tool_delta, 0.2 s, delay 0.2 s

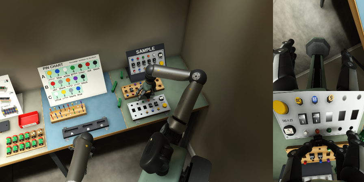R 80 1447 1038, -5 100 -1, -95 -5 -31, 14, tips 0 -17 144, 23 82 143, 0 15 146, -23 80 144. L -290 1438 556, 0 100 0, 38 0 93, 126, tips 0 76 145, 23 -74 147, 0 -74 147, -23 -74 147. Base. Camera 2385, 0 80 59, 100 0 0

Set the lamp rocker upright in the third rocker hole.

R557540509499501500486t500514494i500496502m500478489r500497501 L500500500500500500500 B500500500
